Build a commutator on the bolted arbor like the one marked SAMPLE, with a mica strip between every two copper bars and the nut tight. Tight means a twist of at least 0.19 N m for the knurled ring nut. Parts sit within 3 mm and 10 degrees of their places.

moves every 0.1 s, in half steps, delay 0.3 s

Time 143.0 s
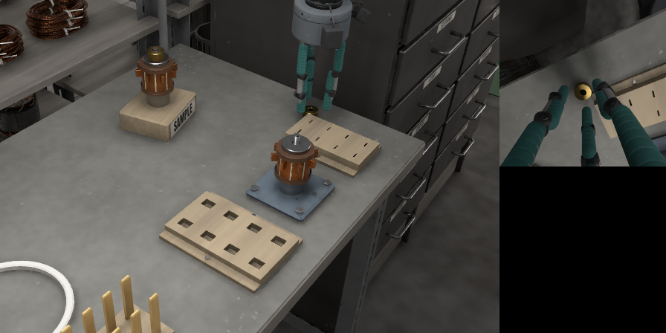C538 R538665508501600500595499469044e572555476

R500502500500500500460
R500500500500500500460
hold
hold
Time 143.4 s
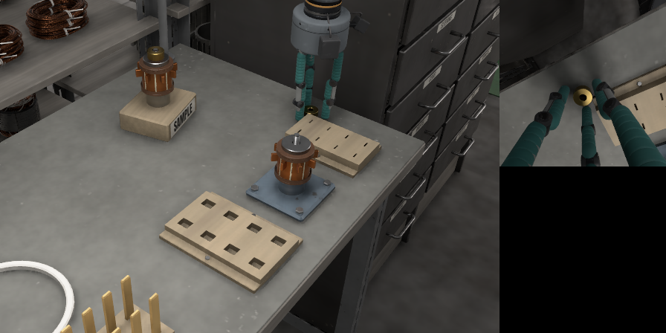C538 R538669508501600499594499466043e571557477

hold
hold
R500498500
R500492500
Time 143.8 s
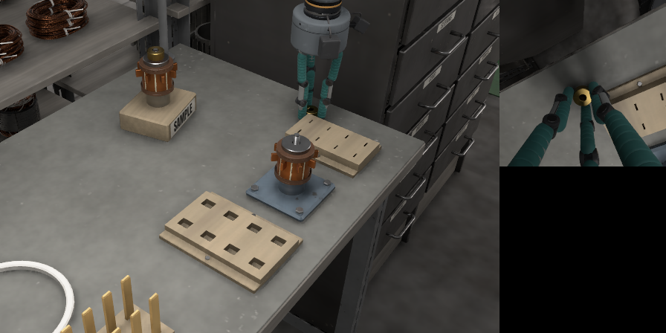C538 R538669508501600499594499466029e571557477

R499482498
R499458492500496500500
R496430480500490500500
R491404452500478500500
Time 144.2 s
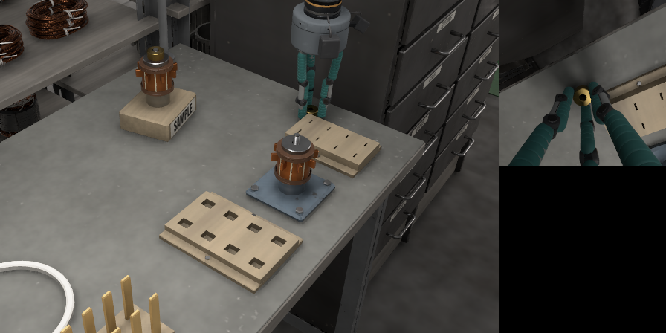C538 R538668508501600499594499466029e571557477

R485390422500464500500
R478400394499452498500
R474422379498446496500
R472452373498442496500
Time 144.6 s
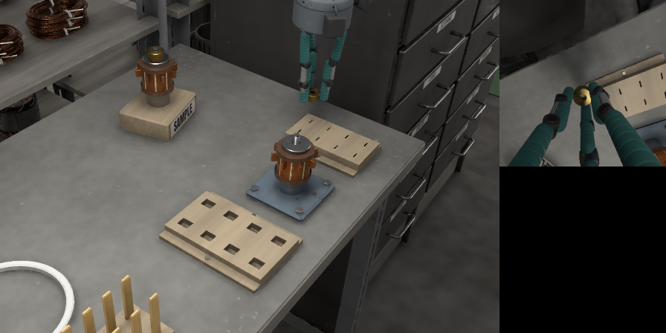C538 R537654504500600500597500475029e574547470

R472478373497440499500e494476422
R473494375497442499500
R475500385497448499500
R478506410500458500500
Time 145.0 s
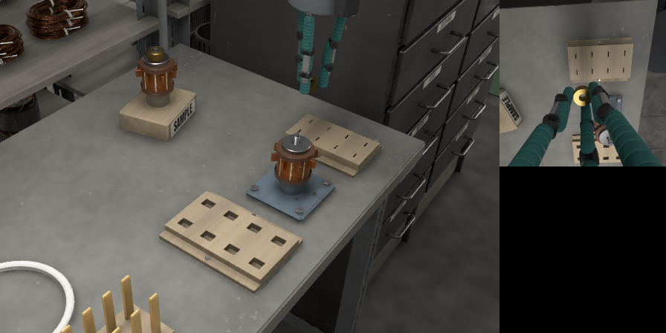C538 R532638483500600501600500508029e577535453

R486510439498470501500
R493508466498484501500
R497504488
hold
